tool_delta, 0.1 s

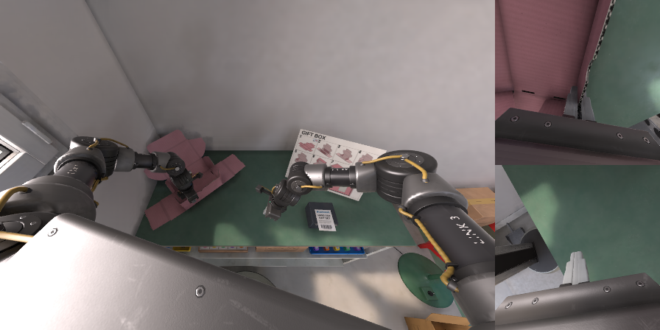R 82 696 295, -26 96 7, 26 0 97, 0. L -286 790 403, -1 100 1, 63 1 -78, 3. Base. Camera 1626, 0 78 63, 100 0 0

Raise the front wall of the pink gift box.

R500500501500500500501 L503518501499500516497 B500500500
